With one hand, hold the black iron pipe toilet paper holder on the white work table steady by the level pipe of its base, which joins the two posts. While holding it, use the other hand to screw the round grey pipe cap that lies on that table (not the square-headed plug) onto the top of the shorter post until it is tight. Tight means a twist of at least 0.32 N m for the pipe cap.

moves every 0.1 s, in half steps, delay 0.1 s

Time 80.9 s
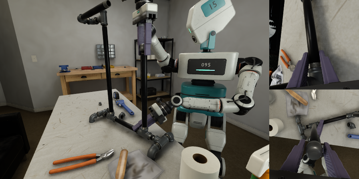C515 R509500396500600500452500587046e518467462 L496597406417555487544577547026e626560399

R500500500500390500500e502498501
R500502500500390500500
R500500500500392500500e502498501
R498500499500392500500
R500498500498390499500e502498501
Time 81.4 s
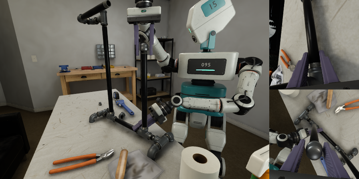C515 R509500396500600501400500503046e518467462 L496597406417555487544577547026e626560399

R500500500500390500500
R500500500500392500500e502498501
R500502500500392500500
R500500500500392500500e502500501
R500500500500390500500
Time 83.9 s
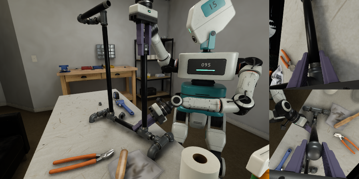C515 R509500396499600500420500440036e522464463 L496597406417555487544577547026e626561399

R500502500500610500500e494502501
R500502500500610500500
R500502500498608499500e496500502
R500502500500608500500
R500502500500610500500e497500503
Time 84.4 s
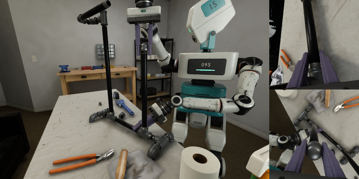C515 R509500396500600500408500538036e522464463 L496597406417555487544577547026e626561399

R500502500498610499500
R500502500500608500500
R500502500500608500500e497502500
R500502500500610500500
R500502500500610500500e496504502
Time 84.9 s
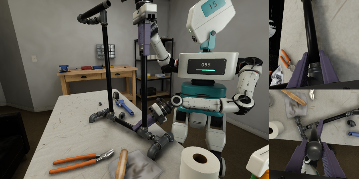C515 R509500396500600500486500599036e522463463 L496597406417555487544577547026e626560399

R500502500500610500500
R500502500500610500500e499500502
R500502500500610500500
R500502500500608500500
R500502500500606500510
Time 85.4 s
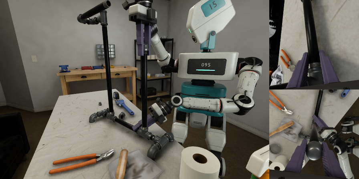C515 R509500396500600500579500562036e522463463 L496597406417555487544577547026e626560399

R498502499500590500500
R498502499500566500500
R498502499500536500500
hold
R500500500
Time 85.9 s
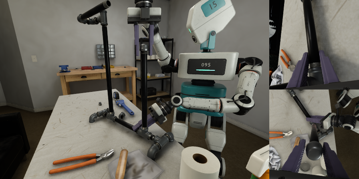C515 R509500396500600500600500505046e523462463 L496597406417555487544577547026e626560399

hold
hold
hold
R500500500500474500500
R500500500500446500500
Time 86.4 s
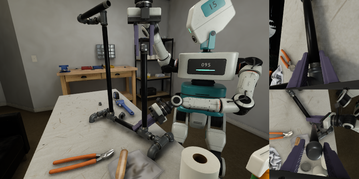C515 R509500396500600500600500508046e523462463 L496597406417555487544577547026e626560399

R500500500500420500500
R500500500500402500500
R500500500500394500500
R498500499500390500500
R498500499500390500500
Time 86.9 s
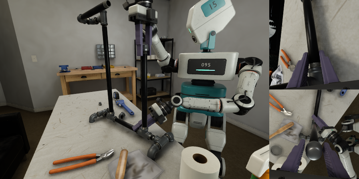C515 R509500396500600500551500586046e520465463 L496597406417555487544577547026e626560399

R500502500500392500500
R500500500500392500500e494506501
R500500500498390499500
R500500500500390500500
R500502500500392500500
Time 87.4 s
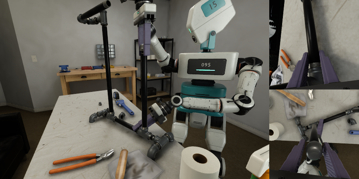C515 R509500396500600500461500592046e518467462 L496597406417555487544577547026e626560399

R501500498500392500500e500502500
R500500500500392500500
R500500500500392500500e500498503
R498500499498390499500
R500500500498390499500e502498504
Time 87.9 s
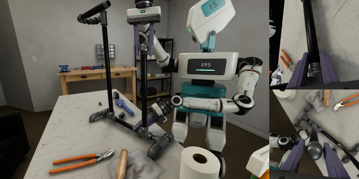C515 R509500396500600500400500503046e517468462 L496597406417555487544577547026e626560399

R500500500500392500500
R500500500499392502500e502498501
R500500500500390500500
R499500502500390500500e500498500
R498500499500392500500
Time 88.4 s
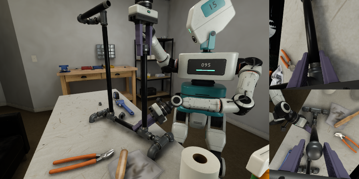C515 R509500396500600500447500415046e517468462 L496597406417555487544577547026e626561399

R500500500500392500500e502498501
R500502500500390500500
R500500500500390500500e502498501
R500500500500392500500
R500500500499392502500e502498501
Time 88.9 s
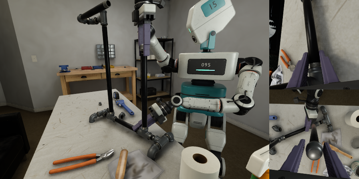C515 R509500396500600500546500411046e517468462 L496597406417555487544577547026e626560399

R500500500500394500460
R500498500500412500460e501498498
R498500499500438500460
R499500502500486500500
R500502500500534500500
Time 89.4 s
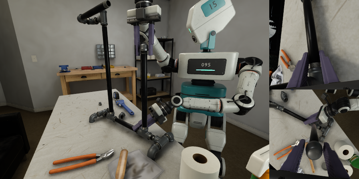C515 R509500396500600500590500456036e517468462 L496597406417555488544577547026e626560399

R500502500500572500490
R500502500500596500490e512488505
R500502500500606500490
R500502500500606500500
R500502500500606500500
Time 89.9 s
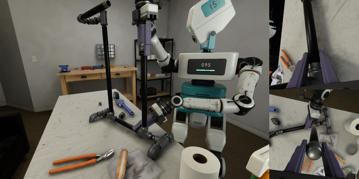C515 R509500396500600500535500406036e519466463 L496597406417555488544577547026e626561399

R500502500500606500500
R500502500500606500500e513488503
R500502500500606500500
R500502500500606500500e503498500
R500502500501606498500
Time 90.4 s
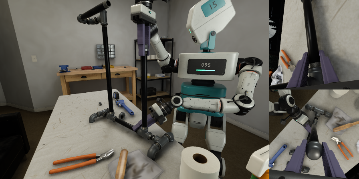C515 R509500396499600500439500421036e522463463 L496597406417555488544577547026e626561399

R500502500500608500500e494502501
R500502500500608500500
R500502500498606499500e496500502
R500502500500602500500
R500502500500584500500
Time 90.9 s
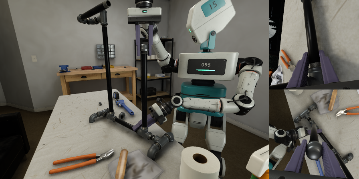C515 R509500396500600500400500509036e521464463 L496597406417555488544577547026e626561399

R500502500498562499500e492502501
R500502500498532499500
R500502500500510500500
hold
hold
